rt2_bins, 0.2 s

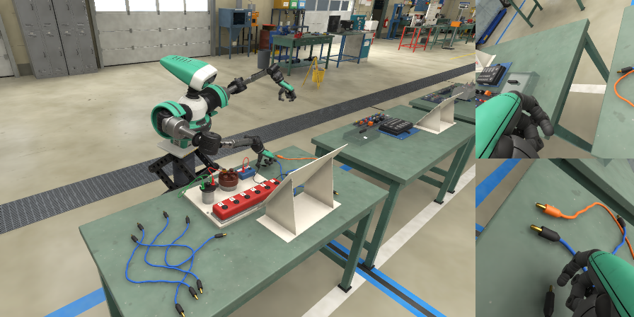R 466 143 14, 0 -1 -100, 53 85 -1, 41, tips 15 8 116, 15 84 116, 6 43 74, -10 40 66, -21 39 60. L 448 457 324, 1 -1 -100, -92 -39 0, 16, tips 18 -25 106, 17 -68 108, 6 -44 74, -10 -40 66, -21 -39 60. Base. Camera 1053 -1311 917, -41 77 -48, 87 49 4

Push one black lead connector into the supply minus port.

0 129 130 135 128 128 128 149 128 128 128 128 128 128 128 128 128 128 128 128 128 128 128 128 128 128 128 128 128 213 128 128 128 128 128 128 128 128 128 128 128 128 128 128 128 128 128 128
